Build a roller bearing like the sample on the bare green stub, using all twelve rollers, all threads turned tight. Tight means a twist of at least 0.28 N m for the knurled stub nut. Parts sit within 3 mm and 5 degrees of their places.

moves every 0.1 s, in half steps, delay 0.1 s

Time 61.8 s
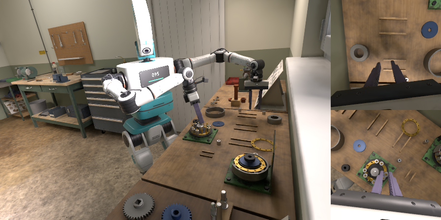C521 R534614480524597500499500400018e452566450 L627626531498600496406499535038e591548597

L573506528504518495500
L547504516503512496500
L523502506
L509500500501502497500
hold
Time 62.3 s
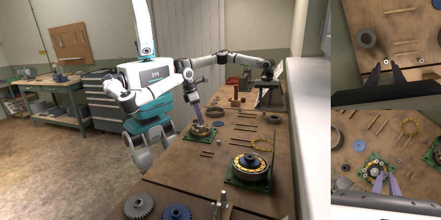C521 R534614480524597500499500400018e452566450 L644628538499600500412499548038e592550591

hold
hold
hold
hold
R498516501 L498512501
R498534501500498500500 L496526502
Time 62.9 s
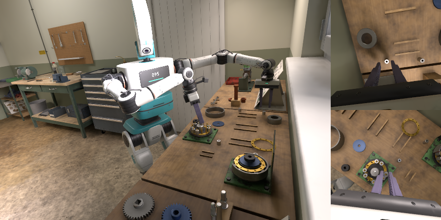C521 R534614480524597500499500400018e452566450 L645627538500600500412500548038e592550591

R500536500 L496536502
R500528500 L496538502e501506497
R500526500 L498534501
R500530500 L500524500
R500534500 L500514500
